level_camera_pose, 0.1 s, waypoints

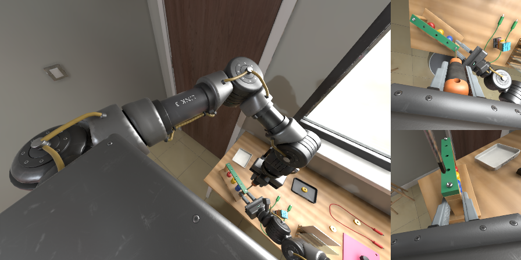R 272 796 175, -37 47 80, 91 0 42, 24. L 272 586 179, 0 100 0, 73 0 -69, 32. Base. Camera 870, 0 79 62, 100 0 0
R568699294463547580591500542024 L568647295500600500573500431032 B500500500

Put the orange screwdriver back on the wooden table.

R568699294463548580591500542018 L568644294500600500573500432000
